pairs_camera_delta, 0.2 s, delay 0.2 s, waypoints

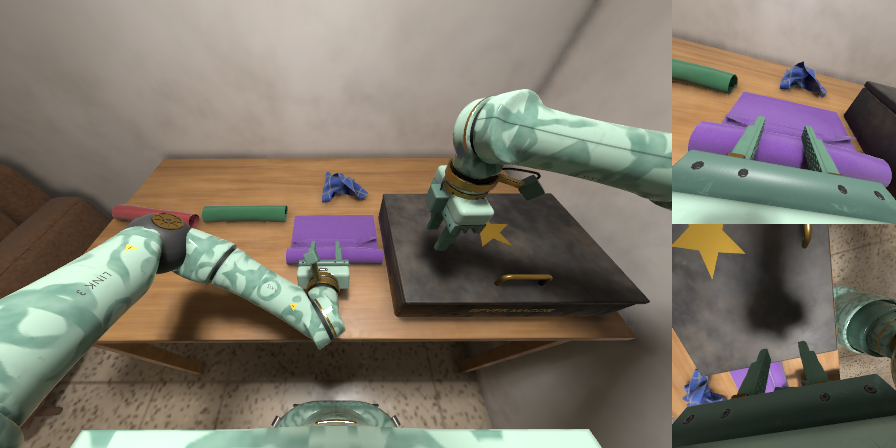R 197 19 432, 1 64 77, 0 77 -64, 40. L -27 58 578, 0 -55 83, 100 0 0, 52. Base. Head 0 50. Camera 530, 0 -64 -77

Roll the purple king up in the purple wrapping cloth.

R: position x=+1 y=+1 z=+0 rotation rx=-0.3 ry=+0.2 rz=+0.6 | L: position x=+0 y=-4 z=+10 rotation rx=-0.6 ry=-0.1 rz=+0.3 | base forward=+0 left=-1 turn_left=+0.0 | head pan=-0.1 tilt=+0.0
